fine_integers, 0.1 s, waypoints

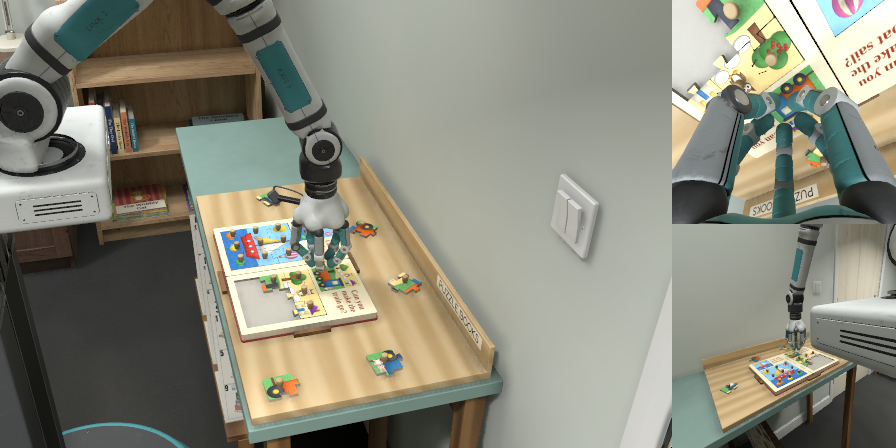R 535 -51 88, 1 0 -100, 100 -3 1, 22, tips 0 -19 147, 18 -6 147, 11 15 146, -11 15 147, -18 -5 147. Base. Camera 228 -1215 911, 24 82 -53, 96 -27 1
53542,-5119,8779,22529,21755,134,2155,0,-1882,14682,1782,-573,14710,1093,1515,14642,-1081,1540,14675,-1767,-535,14683,0,0,0

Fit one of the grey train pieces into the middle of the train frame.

61212,-6654,8757,22780,21648,-48,2163,0,-1817,14686,1717,-526,14716,1000,1367,14632,-1080,1558,14674,-1804,-536,14699,-25,-31,1
